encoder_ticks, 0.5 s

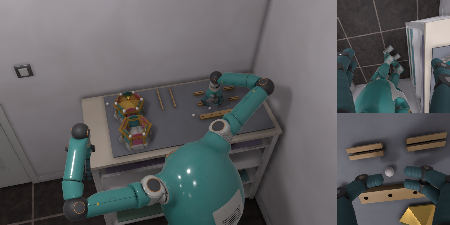R joints 92 119 -91 115 -78 68 -40, 339 -509 43, 1 0 -100, -59 -81 0, 31, tips 0 -24 129, 12 23 130, -12 23 131. L joints 124 101 -69 115 -58 111 4, 355 340 287, 0 1 -100, 73 -69 -1, 126, tips 0 75 145, 12 -74 147, -12 -74 147. Torso joints 435. Base. Camera -521 710 1682, 46 -46 -76, -69 -72 1
3090,3407,1015,3357,1161,2820,1592,31,0,-24,129,12,23,130,-12,23,131,3460,3198,1260,3353,1383,3307,2097,126,0,75,145,12,-74,147,-12,-74,147,435,0,0,2048

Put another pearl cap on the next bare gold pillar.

3078,3387,1009,3355,1162,2807,1593,22,0,-19,129,12,16,130,-12,19,131,3460,3197,1260,3352,1383,3307,2097,126,0,75,145,12,-74,147,-12,-74,147,435,0,0,2048
